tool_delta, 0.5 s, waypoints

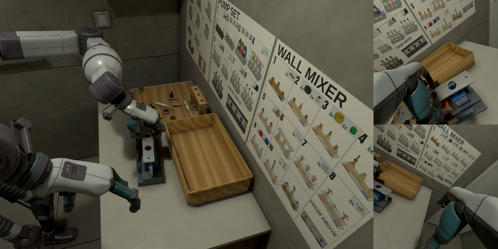R -183 502 263, 0 100 0, 99 0 11, 119, tips 21 -14 152, 30 130 154, 6 130 154. L -137 669 631, -2 100 -1, -98 -2 -17, 19, tips 24 -30 134, 26 -83 136, 9 -56 79. Camera 1711, 2 69 72, 100 -2 0

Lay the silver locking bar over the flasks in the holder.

R501500499501500500500t500500500i500500500m500500500 L499499510500500500485t500494497i501508497m500500501
